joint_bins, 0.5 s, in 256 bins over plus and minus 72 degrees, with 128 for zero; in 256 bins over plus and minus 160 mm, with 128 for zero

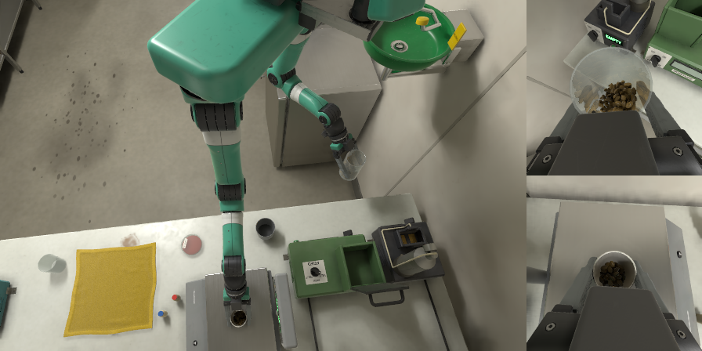R joints 53 5 68 0 -34 -1, 257 -543 138, 38 -50 -78, -80 -61 0, 54. L joints -12 -22 115 0 -50 0, 313 132 235, 67 -14 -73, -21 -98 0, 71. Torso joints 610. Base. Camera 328 -498 1273, -25 36 -90, 83 56 0

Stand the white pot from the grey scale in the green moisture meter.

127 117 157 132 113 123 165 128 128 128 128 128 128 212 128 128 128 128
